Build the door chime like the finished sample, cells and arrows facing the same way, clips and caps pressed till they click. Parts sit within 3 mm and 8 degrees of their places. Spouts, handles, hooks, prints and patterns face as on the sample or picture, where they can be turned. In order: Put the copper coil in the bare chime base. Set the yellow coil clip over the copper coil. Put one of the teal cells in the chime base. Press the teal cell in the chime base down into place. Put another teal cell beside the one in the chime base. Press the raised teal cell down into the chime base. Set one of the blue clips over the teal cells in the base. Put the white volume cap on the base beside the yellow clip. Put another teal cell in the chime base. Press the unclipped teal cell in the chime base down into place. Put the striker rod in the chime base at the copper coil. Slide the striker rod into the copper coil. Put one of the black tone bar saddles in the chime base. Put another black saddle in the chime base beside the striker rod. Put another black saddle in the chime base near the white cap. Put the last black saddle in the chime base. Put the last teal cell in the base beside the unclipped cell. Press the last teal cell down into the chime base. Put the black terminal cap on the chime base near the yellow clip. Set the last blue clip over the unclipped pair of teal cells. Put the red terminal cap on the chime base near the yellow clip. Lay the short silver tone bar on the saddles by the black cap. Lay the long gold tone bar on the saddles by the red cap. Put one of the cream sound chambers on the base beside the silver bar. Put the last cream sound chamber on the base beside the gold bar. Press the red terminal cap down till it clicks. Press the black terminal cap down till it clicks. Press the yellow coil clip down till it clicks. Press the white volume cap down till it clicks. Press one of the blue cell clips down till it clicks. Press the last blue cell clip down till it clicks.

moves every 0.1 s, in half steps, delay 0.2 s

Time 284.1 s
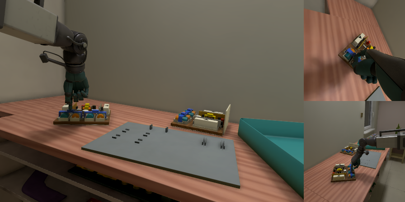C510 R434540421509596473475529593000t533578594i529608616m505529574r492526569l481529564e432480388

R500510500
R500500500i499503500
R500490500
R501486502
R501480502i500501500
R501466502i501500499
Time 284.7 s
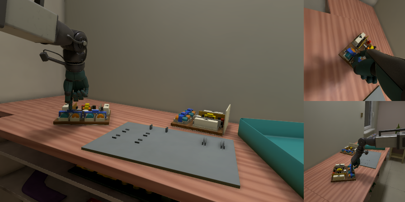C510 R434539421511594469476533591000t533578594i528610616m505529574r492526569l481529564e431479389

R502452509i501499500
R503446529
R505448551
R508464567
R509482572
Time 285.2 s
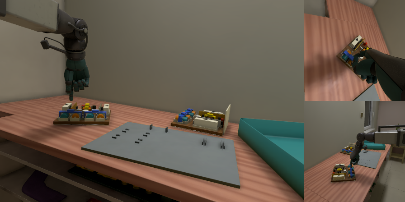C510 R434530423512594467476535591000t533578594i529611616m505529574r492526569l481529564e431470393

R506494553
R502498530
R502500511
hold
hold
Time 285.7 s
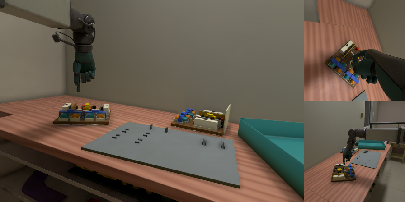C510 R436524438512593466476535590000t533578594i529610616m505529574r492526569l481529564e433465407

hold
R507502499
R520500496
R549500487
R578500478
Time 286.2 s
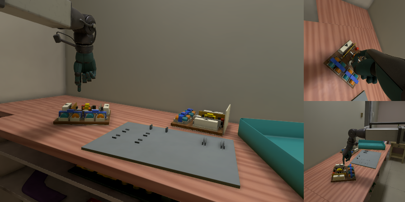C510 R437524438512594467476535591000t533578594i529610616m505529574r492526569l481529564e433465407

R603502470
R613502466
R609500467
R593500473
R561500485
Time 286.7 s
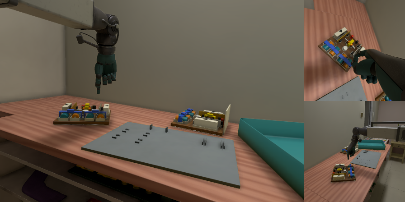C510 R461524431512594467476535591000t533578594i529610616m505529574r492526569l481529564e452466402

R530500492
R510500497
R503500500
hold
hold
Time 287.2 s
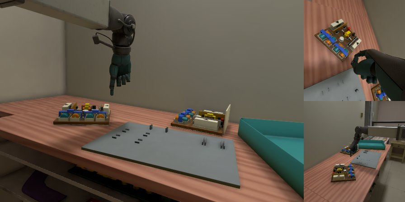C510 R472524428512594467476535591000t533578594i529610616m505529574r492526569l481529564e464465399

hold
hold
hold
hold
hold
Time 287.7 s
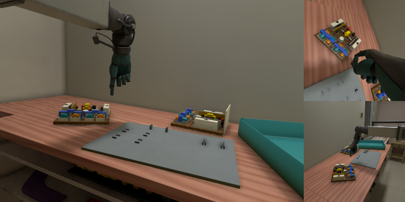C510 R472524428512594467476535591000t533578594i529610616m505529574r492526569l481529564e464465399

hold
hold
hold
hold
hold
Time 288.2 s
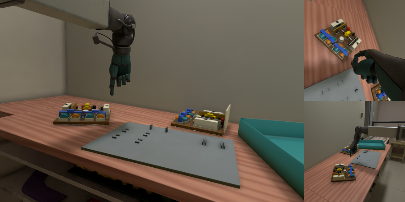C510 R472524428512594467476535591000t533578594i529610616m505529574r492526569l481529564e464465399

done
